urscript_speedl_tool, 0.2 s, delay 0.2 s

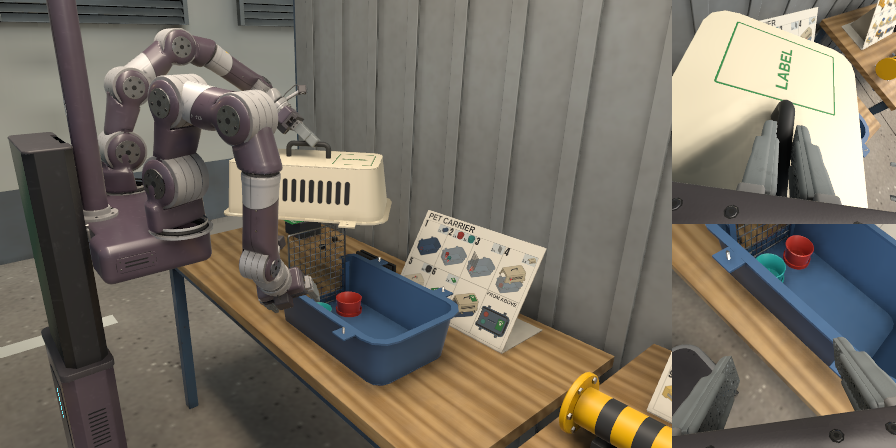R -95 553 1038, 23 71 67, 96 -29 -2, 88. L -68 275 1503, 72 65 -26, -15 -21 -96, 16. Base. Camera 780, 0 33 94, 100 0 0

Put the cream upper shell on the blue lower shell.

speedl(in_tool([-0.001, 0.001, 0.000, 0.00, 0.00, 0.00]), a=5) # right
rq_move(17) # right
speedl(in_tool([0.078, 0.127, 0.134, -0.51, -0.13, 0.44]), a=5) # left
rq_move(255) # left
set_base([0.000, 0.000, 0.00])
